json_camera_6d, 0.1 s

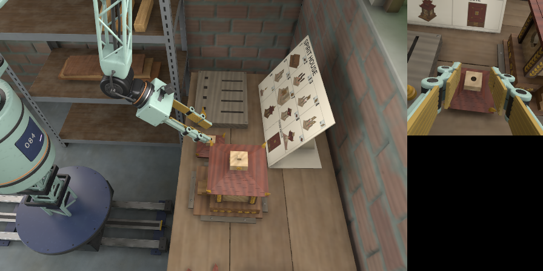R -1 -18 1042, 76 44 49, -9 81 -59, 51. Camera 941, -2 -59 -81
{"arm": {"position": [-0.001, -0.018, 1.042], "rotation": [0.649, -0.401, -0.646, -0.086, 0.806, -0.586], "gripper": 0.051}}

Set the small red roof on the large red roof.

{"arm": {"position": [0.009, -0.006, 1.058], "rotation": [0.648, -0.402, -0.647, -0.086, 0.806, -0.586], "gripper": 0.051}}
